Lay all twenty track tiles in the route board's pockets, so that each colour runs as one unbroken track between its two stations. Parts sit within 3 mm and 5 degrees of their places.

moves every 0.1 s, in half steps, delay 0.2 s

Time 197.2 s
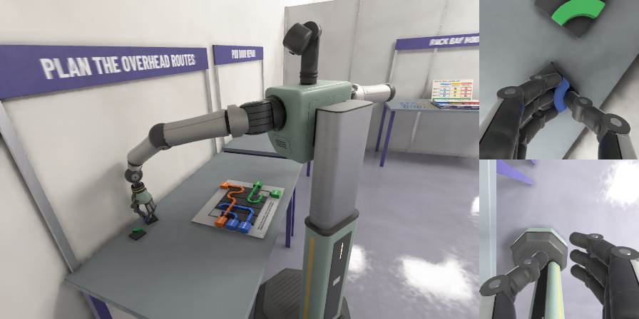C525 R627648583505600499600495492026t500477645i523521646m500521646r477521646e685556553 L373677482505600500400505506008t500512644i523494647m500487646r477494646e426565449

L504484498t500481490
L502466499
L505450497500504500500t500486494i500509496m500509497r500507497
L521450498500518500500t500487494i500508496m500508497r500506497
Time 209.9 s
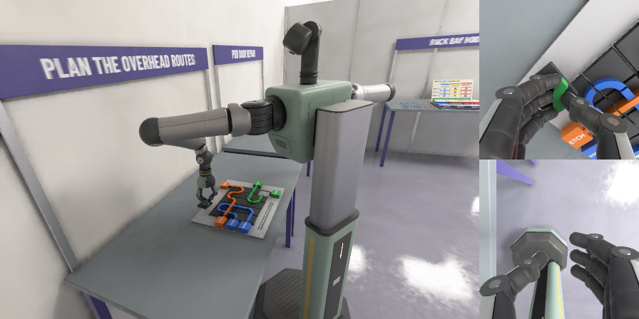C525 R627648583505600499600495492026t500477645i523521646m500521646r477521646e685556553 L456664493495600499599505516006t500510643i523493646m500486647r477493646e425556443

L612498544500560500500
L614500543501560497500
L612498544501560497500
L611498542500562500500e564514634
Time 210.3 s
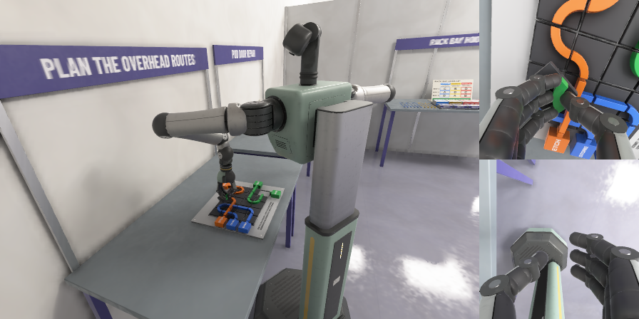C525 R627648583505600499600495492026t500477645i523521646m500521646r477521646e685556553 L480664503495600501596505471006t500510643i523493646m500486647r477493646e430560471

L610500543500560500500e576514625
L612502544502560499500e590498623
L611506542501560497500e599488613
L604508541502558499500e600494595
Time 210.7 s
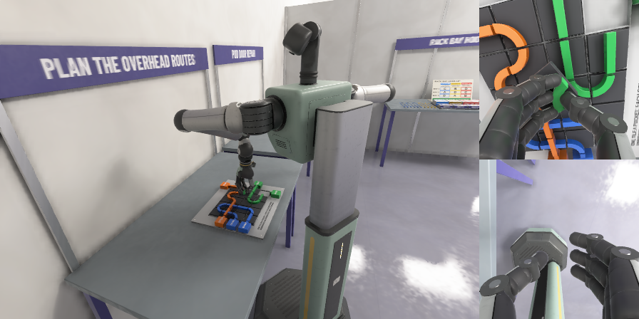C525 R627648583505600499600495492026t500477645i523521646m500521646r477521646e685556553 L505664513496600503573505432006t500510643i523493646m500486647r477493646e446562499

L581510530500546500500e575506563
L554510517500530500500e550512535
L523508506501514497500
hold
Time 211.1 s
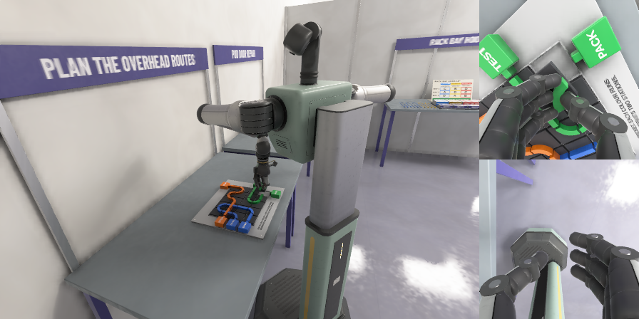C525 R627648583505600499600495492026t500477645i523521646m500521646r477521646e685556553 L525666521497600504542505409006t500510643i523493646m500486647r477493646e463562515

hold
hold
hold
hold
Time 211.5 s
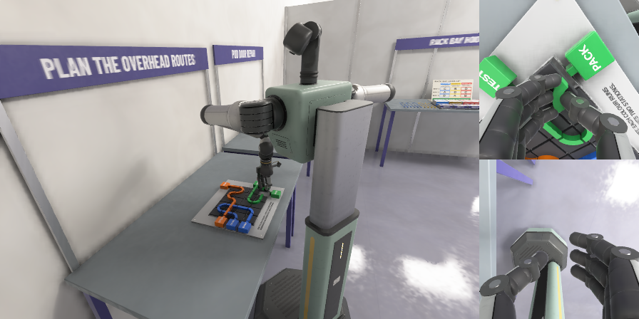C525 R627648583505600499600495492026t500477645i523521646m500521646r477521646e685556553 L527667521499600505539505408006t500510643i523493646m500486647r477493646e463563515

L500502496501498502500
L499506494501496502500
L499516494
L498524496
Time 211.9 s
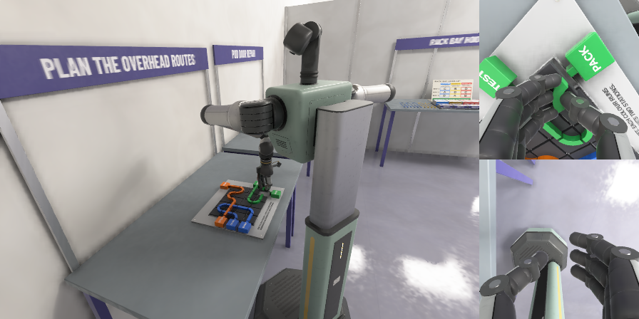C525 R627648583505600499600495492026t500477645i523521646m500521646r477521646e685556553 L527668521498600505539505408006t500510643i523493646m500486647r477493646e463563515

L498524496
L498518496
L499514498
L501512497
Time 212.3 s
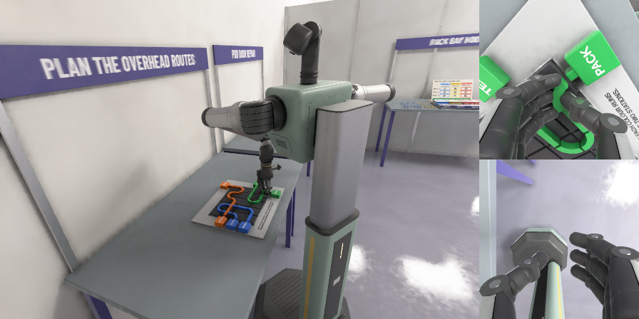C525 R627648583505600499600495492026t500477645i523521646m500521646r477521646e685556553 L527672521498600505540505409006t500510643i523493646m500486647r477493646e464567514

L501508497
hold
hold
L499500498t500491496i500505498m500507498r500505498
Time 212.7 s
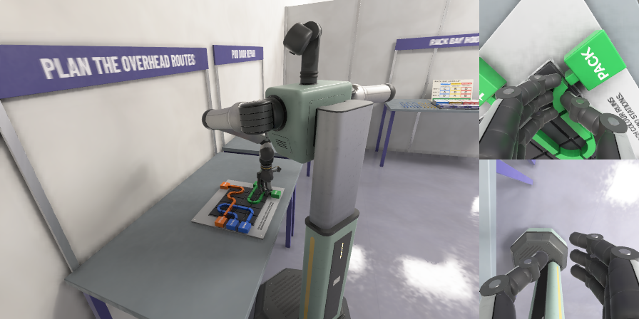C525 R627648583505600499600495492026t500477645i523521646m500521646r477521646e685556553 L527674521498600505540505409006t500510643i523493646m500486646r477493646e464568514

L499498498t500501500i500501500m500501500r500501500
Li500499500m500499500r500499500
hold
Lt500500499i500499500m500499500r500499500
Lt500501500i500499500m500499500r500498500
Lt500505500i500494500m500495500r500494500
Lt500511501i500487500m500492500r500488500
Lt500513501
L498500496t500513501i500492500m500497500
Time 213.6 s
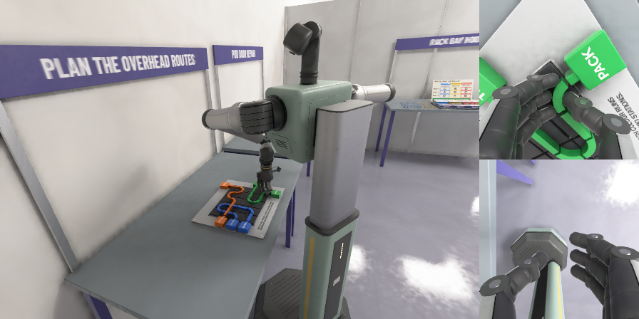C525 R627648583505600499600495492026t500477645i523521646m500521646r477521646e685556553 L527674521498600505540505409017t500516644i523487646m500481647r477487646e464568514

Lt500511501
Lm500502500r500498500
Lt500506501
hold
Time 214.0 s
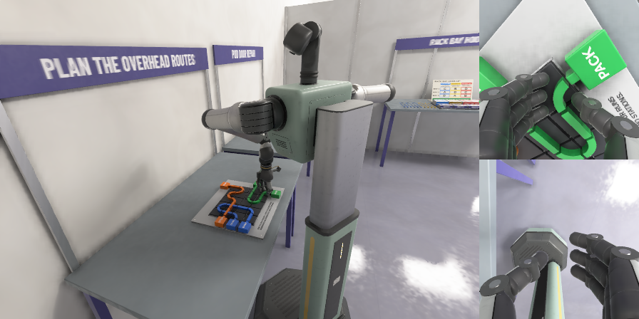C525 R627648583505600499600495492026t500477645i523521646m500521646r477521646e685556553 L527674521498600505540506409029t500525644i523479646m500478647r477479646e463568514

L499492494t500512501i500494500m500495500r500494500
L499476494t500516501i500491501m500491500r500491501
L499458498t500511500i500489500m500489499r500489500
L499446498t500502500m500492500
L490430494501492502500t500498500e497430508
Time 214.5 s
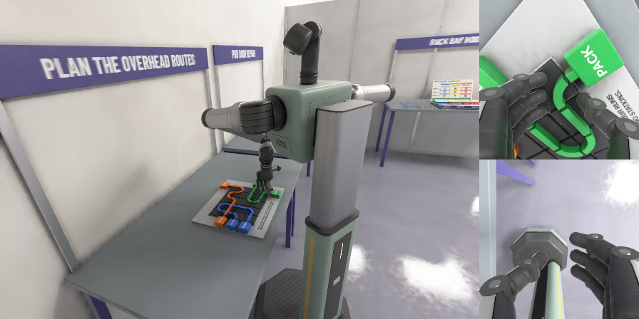C525 R627648583505600499600495492026t500477645i523521646m500521646r477521646e685556553 L527671521498600505540505409045t500536645i523473647m500473647r477473647e463564514

Re501500502 L472408485501480502500t500497500i500498500m500498500e482400496
L444412470500462500500e453414466
L414436454500444500500e423442434
L395464444500432500500t500499500e406468409
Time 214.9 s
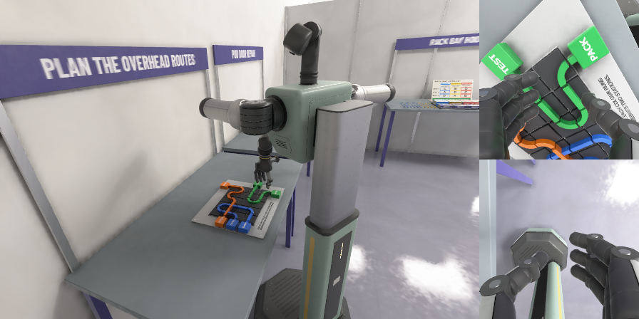C525 R627648583505600499600495492026t500477645i523521646m500521646r477521646e685556553 L523654519497600506549506413051t500536645i523467646m500467647r477467646e458547512

L392486443499428498500e410486395
L393498445500428500500
L396500446500428500500
L396500446498428501500
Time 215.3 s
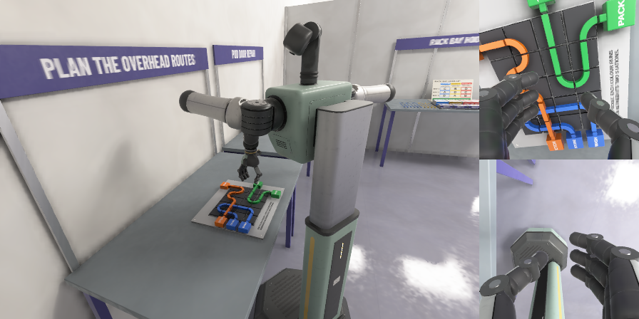C525 R627648583505600499600495492026t500477645i523521646m500521646r477521646e685556553 L500648508496600504586506449051t500535645i523467646m500467647r477467646e438543489

L396498446498428501500
L395500444501428502500
L393500445501430502500
L393500445500430500500
